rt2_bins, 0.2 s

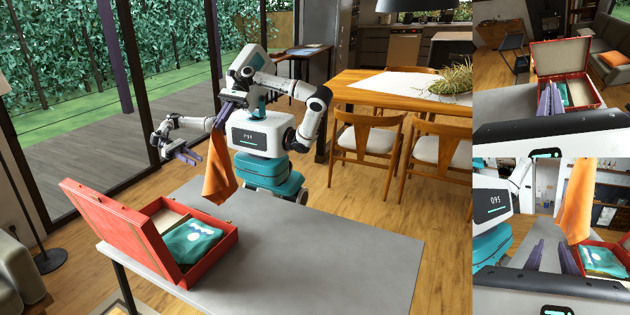R 372 -145 1002, -4 96 -26, 100 3 -3, 36. L 447 67 1237, 82 -5 -57, -3 -100 5, 2. Base. Camera 1317 820 1672, -71 -55 -45, -58 81 -7

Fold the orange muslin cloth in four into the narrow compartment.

0 132 146 137 129 133 128 183 128 128 128 128 128 128 249 128 128 128
